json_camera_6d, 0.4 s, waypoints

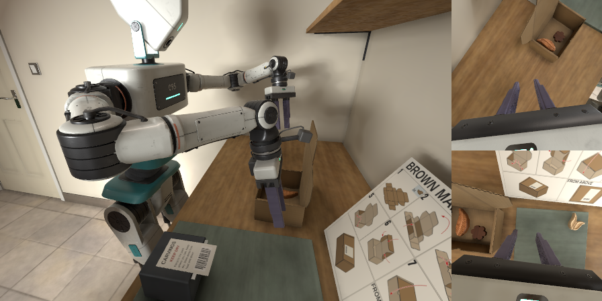R 135 160 544, 25 91 34, -29 40 -87, 50. L 245 -105 937, 10 99 14, -89 15 -43, 40. Base. Camera 493, -1 -91 -41
{"right": {"position": [0.135, 0.160, 0.544], "rotation": [0.926, -0.117, -0.359, -0.287, 0.402, -0.869], "gripper": 0.050}, "left": {"position": [0.245, -0.105, 0.937], "rotation": [0.445, 0.077, -0.892, -0.890, 0.154, -0.430], "gripper": 0.040}, "base": [0.000, 0.000, 0.000]}

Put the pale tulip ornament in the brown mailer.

{"right": {"position": [0.132, 0.205, 0.448], "rotation": [0.822, -0.022, -0.569, -0.525, 0.358, -0.772], "gripper": 0.075}, "left": {"position": [0.245, -0.105, 0.937], "rotation": [0.445, 0.078, -0.892, -0.889, 0.154, -0.430], "gripper": 0.040}, "base": [0.000, 0.000, 0.000]}
